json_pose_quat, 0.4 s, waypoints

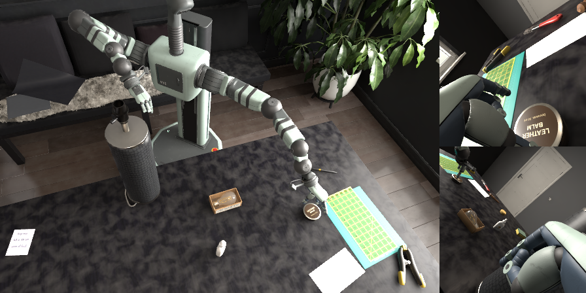R 388 71 275, 8 33 -94, 49 81 32, 0, tips 18 37 67, 14 41 105, 5 37 63, -8 34 56. L 368 831 59, 22 15 -96, -15 -97 -19, 60, tips 13 10 103, 13 -89 104, 5 -36 62, -8 -34 55. Camera 1054 625 1200, -56 -20 -81, -42 90 7
{"right": {"position": [0.388, 0.071, 0.275], "rotation": [0.003, -0.255, -0.952, -0.171], "gripper": 0.000, "thumb": [0.018, 0.037, 0.067], "index": [0.014, 0.041, 0.105], "middle": [0.005, 0.037, 0.063], "ring": [-0.008, 0.034, 0.056]}, "left": {"position": [0.368, 0.831, 0.059], "rotation": [0.085, -0.987, 0.086, -0.105], "gripper": 0.060, "thumb": [0.013, 0.010, 0.103], "index": [0.013, -0.089, 0.104], "middle": [0.005, -0.036, 0.062], "ring": [-0.008, -0.034, 0.055]}}

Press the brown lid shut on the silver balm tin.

{"right": {"position": [0.389, 0.071, 0.274], "rotation": [0.004, -0.255, -0.952, -0.171], "middle": [0.005, 0.036, 0.063]}, "left": {"position": [0.368, 0.829, 0.062], "rotation": [0.163, -0.980, 0.093, -0.067], "thumb": [0.013, 0.010, 0.104], "middle": [0.005, -0.036, 0.061]}}
